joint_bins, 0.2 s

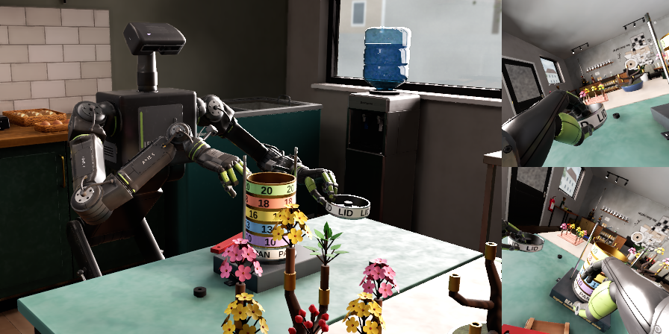R joints 50 22 -48 121 20 -83 57, 506 -5 177, 30 31 -90, 92 14 36, 46, tips 15 17 124, 23 77 125, 6 77 125, -10 40 66, -22 39 60. L joints 17 49 -27 114 -11 -39 81, 577 265 118, 71 -21 -67, -70 -24 -68, 7, tips 16 -37 124, 24 -63 125, 7 -53 125, -10 -41 57, -21 -41 52. Torso joints 311. Base. Camera 1698 -976 587, -75 63 -22, 64 77 1

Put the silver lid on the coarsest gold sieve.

126 126 119 120 140 125 116 122 128 128 128 128 128 128 128 128 128 128 128 128 128 128 128 142 124 118 150 139 99 117 0 128 128 128 128 128 128 128 128 128 128 128 128 128 128 128 128 128 128 128
